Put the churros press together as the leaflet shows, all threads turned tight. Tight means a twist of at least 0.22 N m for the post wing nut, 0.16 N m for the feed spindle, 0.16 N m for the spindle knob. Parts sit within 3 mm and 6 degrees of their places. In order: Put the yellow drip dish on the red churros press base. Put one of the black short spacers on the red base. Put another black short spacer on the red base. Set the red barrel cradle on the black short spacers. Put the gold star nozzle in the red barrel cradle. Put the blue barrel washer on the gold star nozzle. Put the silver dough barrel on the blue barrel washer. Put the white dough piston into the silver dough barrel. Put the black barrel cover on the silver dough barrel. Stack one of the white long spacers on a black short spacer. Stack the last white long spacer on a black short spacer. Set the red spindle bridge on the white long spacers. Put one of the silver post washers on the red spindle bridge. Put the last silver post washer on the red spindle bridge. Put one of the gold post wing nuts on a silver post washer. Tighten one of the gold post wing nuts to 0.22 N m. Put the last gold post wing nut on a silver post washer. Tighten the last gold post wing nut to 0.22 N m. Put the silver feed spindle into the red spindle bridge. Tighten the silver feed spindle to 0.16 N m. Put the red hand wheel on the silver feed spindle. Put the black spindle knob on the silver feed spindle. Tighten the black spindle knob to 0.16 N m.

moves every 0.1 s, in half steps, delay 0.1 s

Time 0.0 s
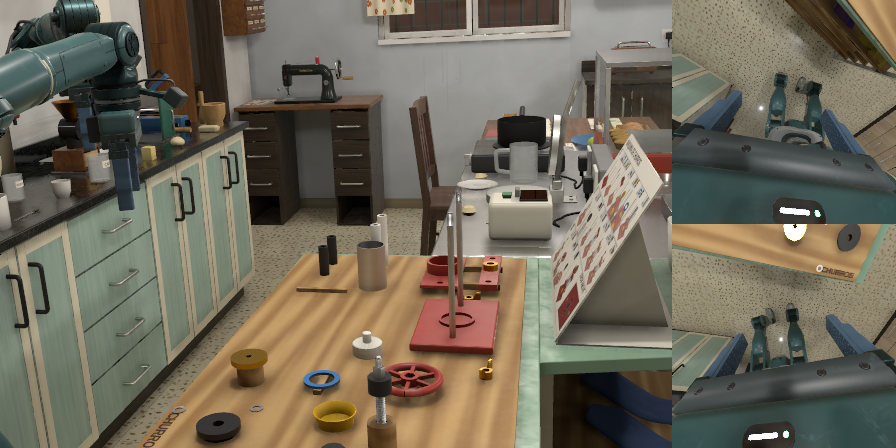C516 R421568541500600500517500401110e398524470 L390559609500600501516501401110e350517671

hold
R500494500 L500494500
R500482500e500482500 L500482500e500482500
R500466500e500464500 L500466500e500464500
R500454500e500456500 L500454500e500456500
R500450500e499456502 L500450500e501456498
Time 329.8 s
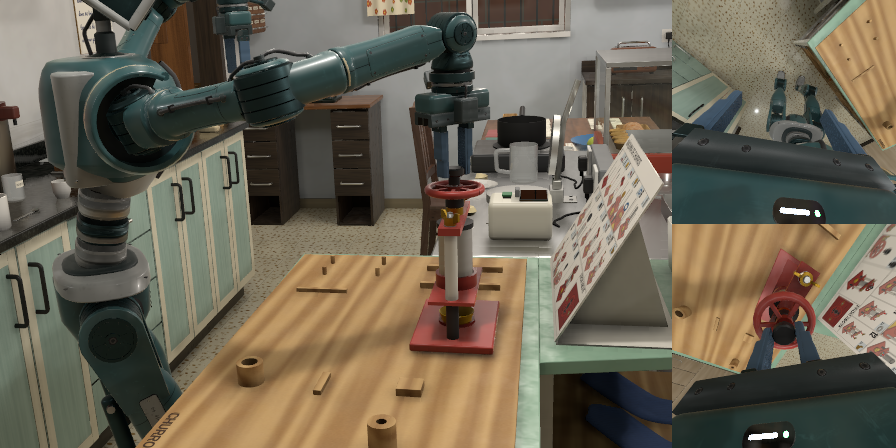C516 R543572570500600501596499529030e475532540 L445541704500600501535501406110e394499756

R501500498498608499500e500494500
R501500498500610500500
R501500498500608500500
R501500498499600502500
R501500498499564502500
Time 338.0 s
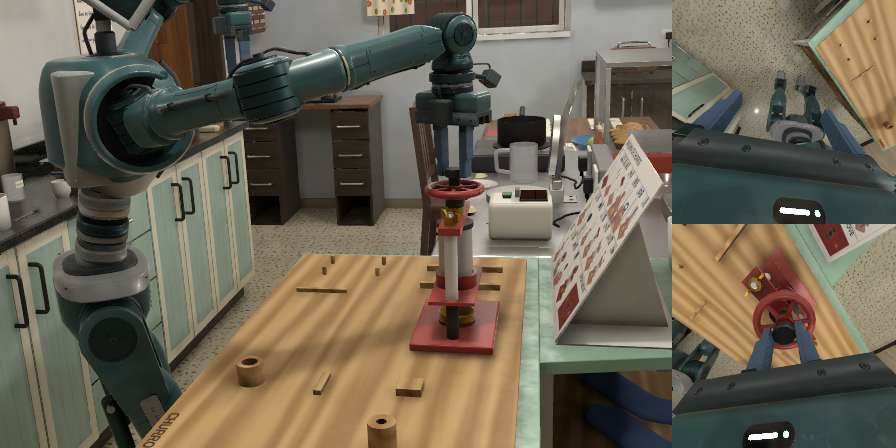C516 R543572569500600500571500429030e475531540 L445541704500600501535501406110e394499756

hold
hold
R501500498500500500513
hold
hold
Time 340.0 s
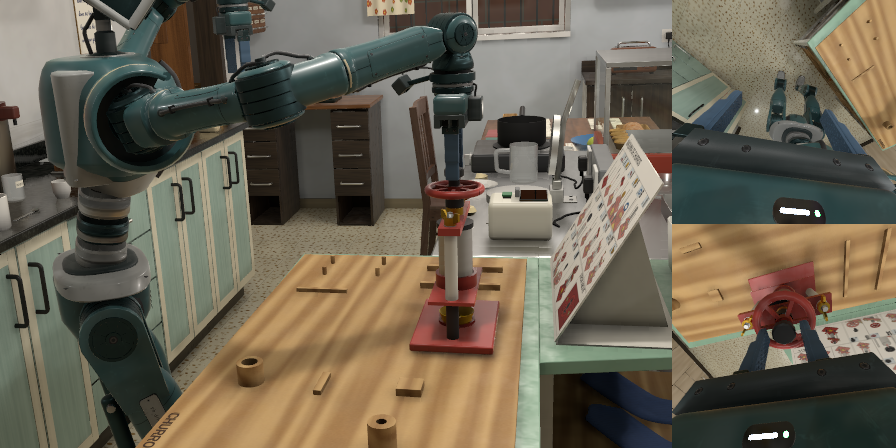C516 R543572569500600500505500600043e475533540 L445541704500600501535501406110e394499756

R500500500500398500500
R500498500500398500500
R500502500499400502500
R500502500499400502500
R500500500500398500500
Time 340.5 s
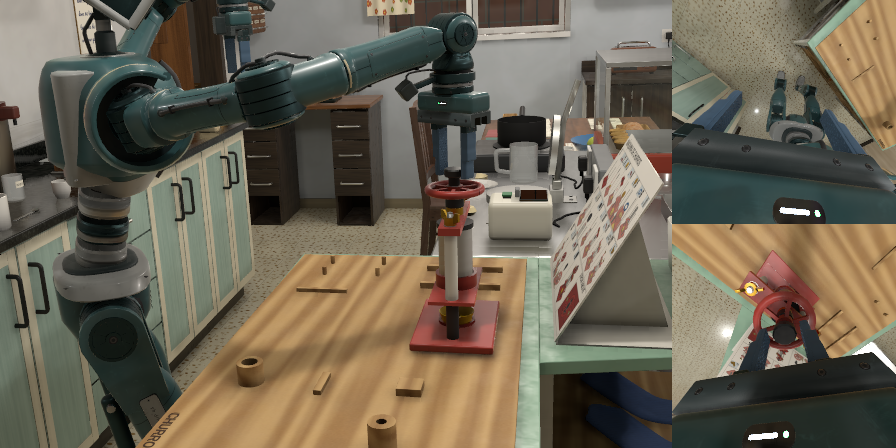C516 R543572569500600500422500562043e475533540 L445541704500600501535501406110e394499756

R500500500500398500500
R500500500500422500500
R500500500500462500500
hold
hold
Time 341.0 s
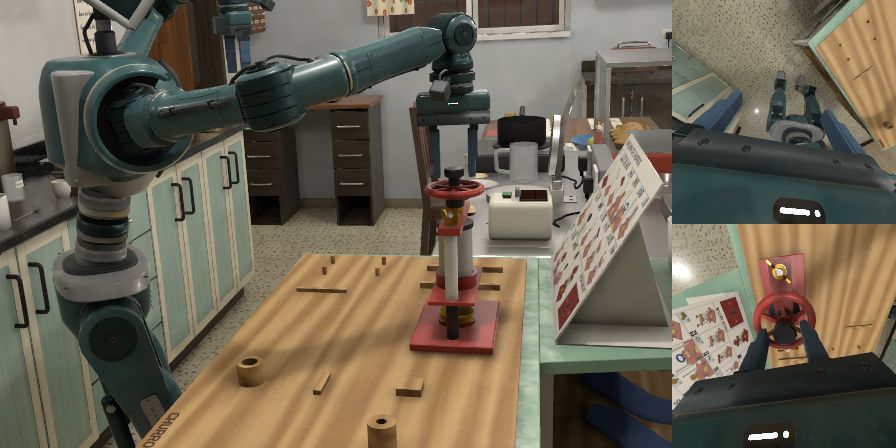C516 R543572569501600500401501511043e475534540 L445541704500600501535501406110e394499756

R500500500500500500476
hold
hold
R500500500500502500500
hold
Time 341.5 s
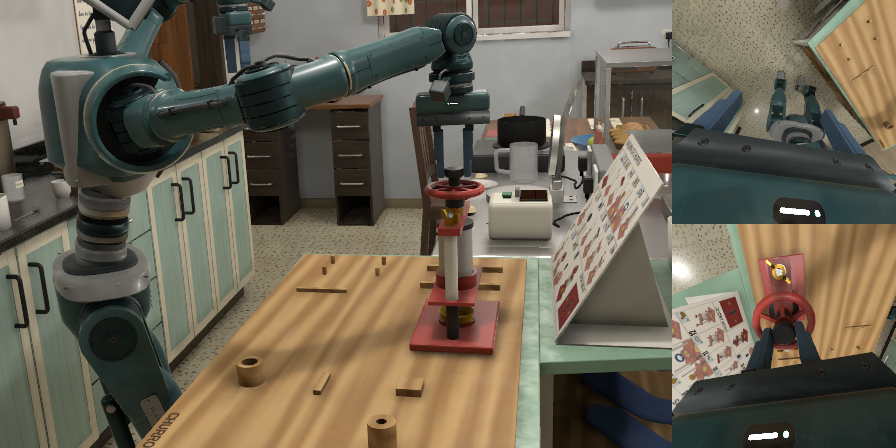C516 R543572569501600500401501512030e475534540 L445541704500600501535501406110e394499756

hold
R500500500500522500500e501490503
R500500500500564500500
R500500500500594500500
R500500500500604500500
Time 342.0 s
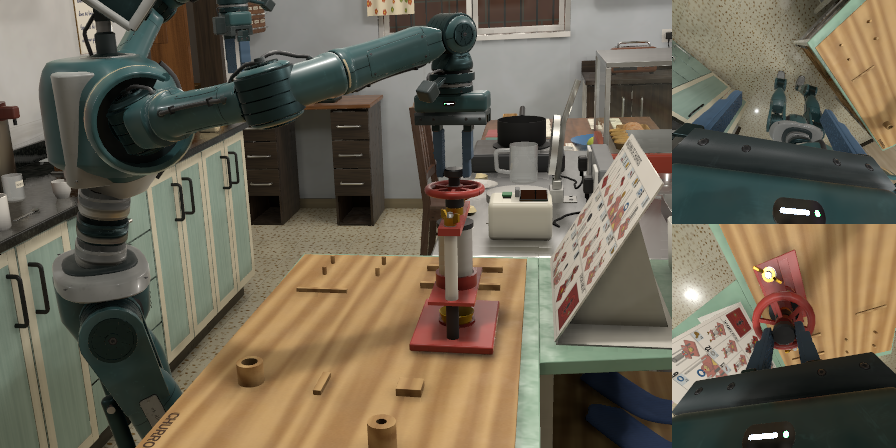C516 R543572569500600500414500551030e475533540 L445541704500600501535501406110e394499756

R500500500500604500500
R502500501500604500500
R502500501501604498500
R500500500501604498500e499496497
R503500499500604500500
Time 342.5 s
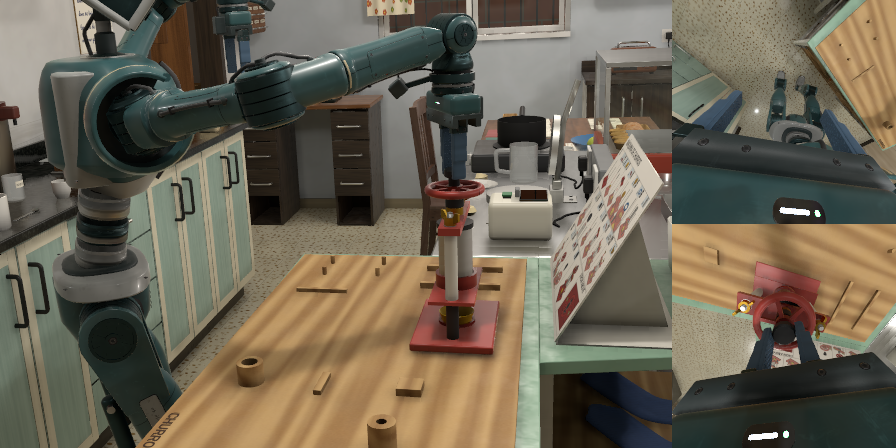C516 R543572569500600500493500600030e475533540 L445541704500600501535501406110e394499756

R502500501501604498500
R500500500499604497500
R503500499500604500500e497492501
R501500498501604498500
R501500498499604497500
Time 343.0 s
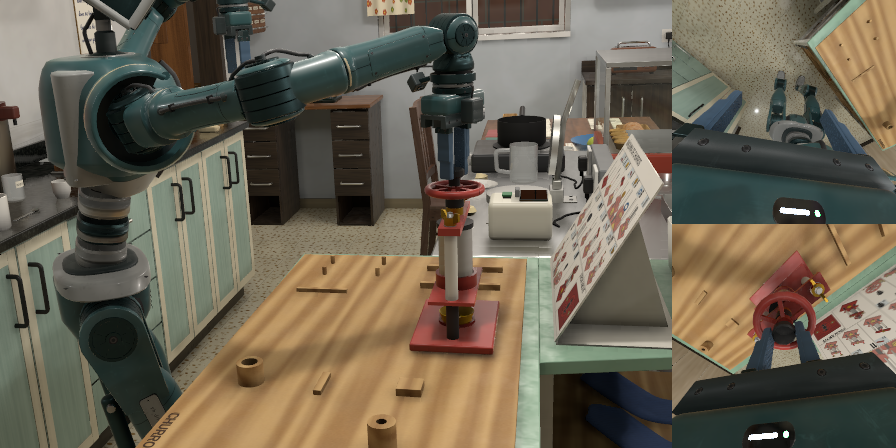C516 R542572569500600500578500562031e475532540 L445541704500600501535501406110e394499756

R503500499498608499500
R500500500500610500500
R499500502500600500500
R502500501500588500500
R502500501500576500500
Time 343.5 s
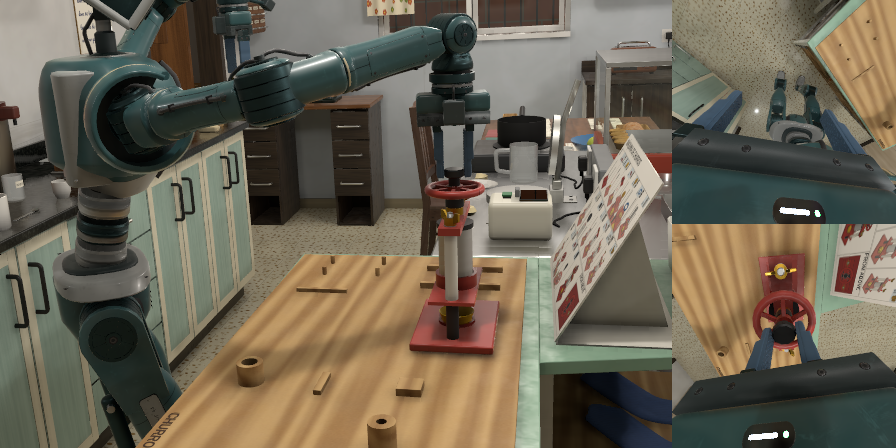C516 R543572569500600500598500479031e475532540 L445541704500600501535501406110e394499756

R500500500501574498500
R500500500501558498500
R501500498500530500500
hold
hold
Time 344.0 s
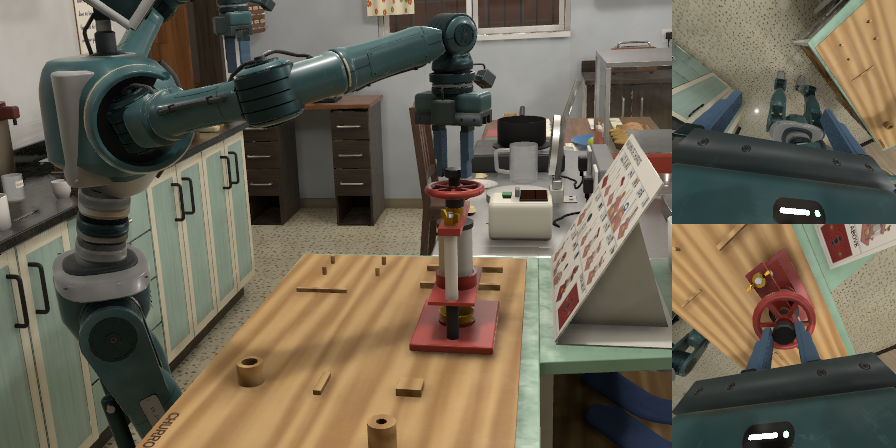C516 R543572569500600500584500445030e475532540 L445541704500600501535501406110e394499756

hold
R501500498500506500517
hold
hold
hold
hold
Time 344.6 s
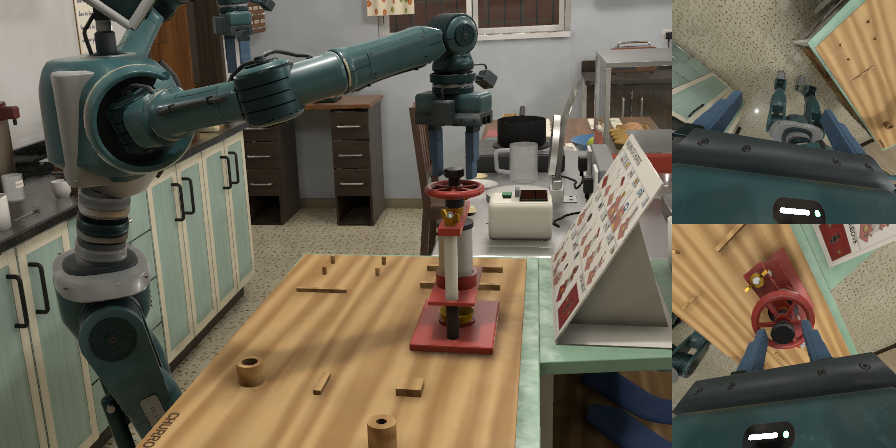C516 R543572569500600500582500443047e475532540 L445541704500600501535501406110e394499756

hold
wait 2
R498478499499500493500e490488493
R491458496498500486533
R461458485497500483500
R432470472497500483500
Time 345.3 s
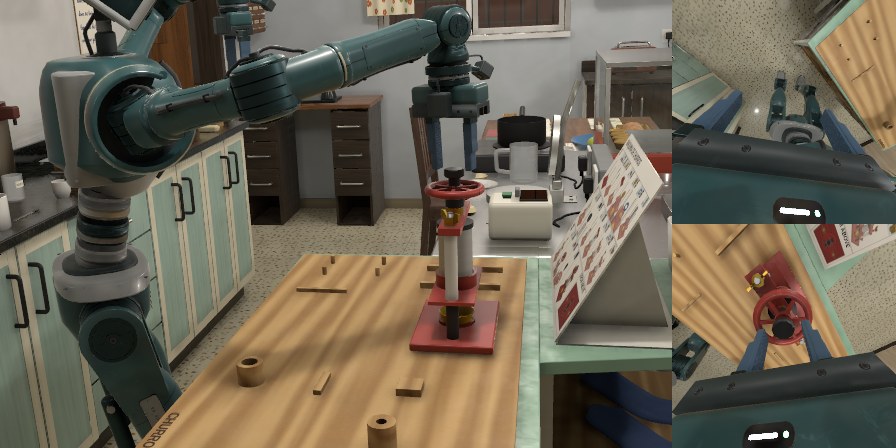C516 R541566568507600499582493443055e470531535 L445541704499600501535501406110e394499756

R416480462497500481500
R410484462497500483500
R409486464497500483500
R413486465496500485500
R430490471497500488500
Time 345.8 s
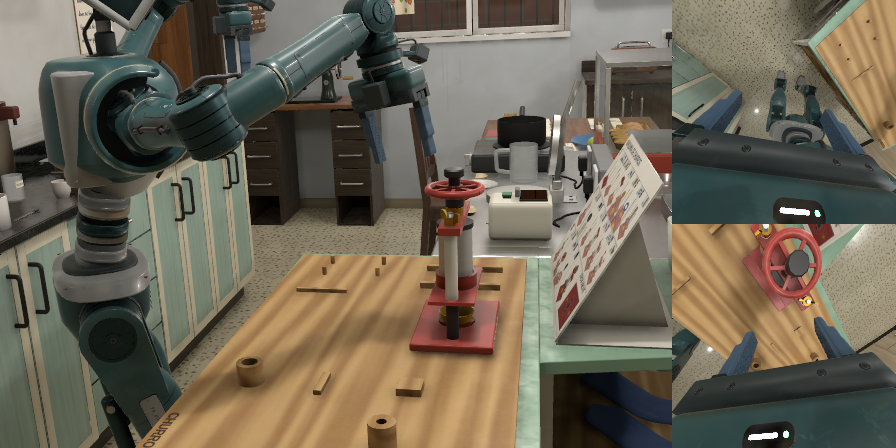C516 R518561558525597496579477443080e449543519 L445541704499600501535501406110e394499756

R452494481499500493500
R476498489
hold
hold
R500500500
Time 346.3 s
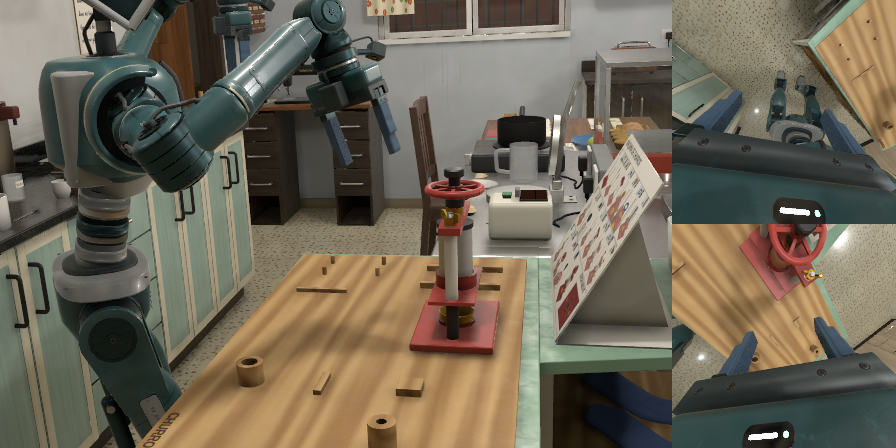C516 R510560554529595495578473443080e444547517 L445541704499600501535501406110e394499756

hold
hold
hold
hold
hold
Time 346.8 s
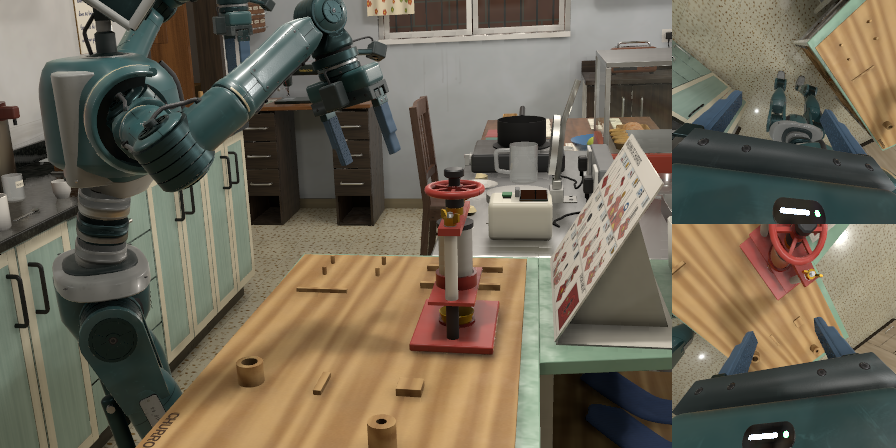C516 R510560554529596495578473443080e444547517 L445541704500600501535501406110e394499756

hold
hold
hold
hold
hold
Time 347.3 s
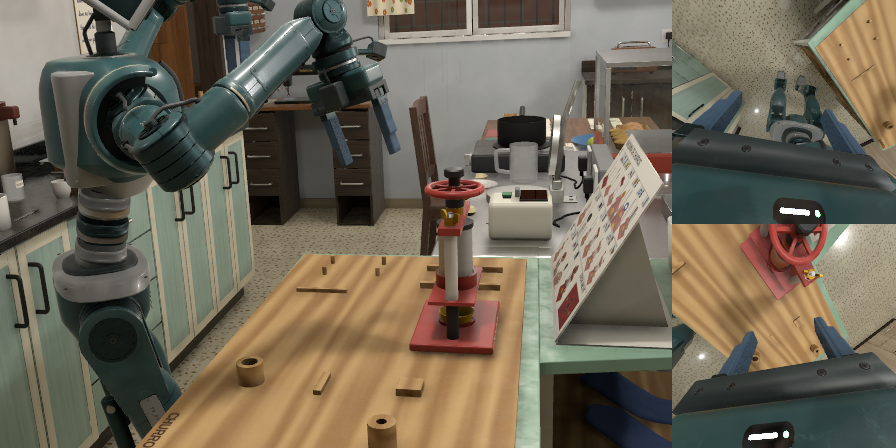C516 R510560554529596495578473443080e444547517 L445541704500600501535501406110e394499756

done
